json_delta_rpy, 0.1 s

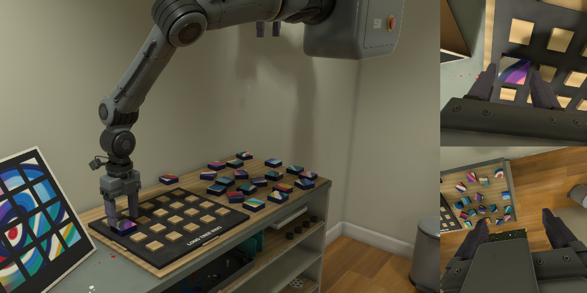R 407 -157 508, 0 0 -100, 0 -100 0, 94. L 299 628 62, 0 0 -100, 0 -100 0, 58. Base. Camera -545 1195 577, 63 -71 -31, -75 -66 1

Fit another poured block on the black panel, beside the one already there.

{"left": {"position": {"x": -2.7, "y": -9.5, "z": 1.6}, "rotation": {"roll": 0.0, "pitch": 0.0, "yaw": 1.7}, "grip": 0.68}}
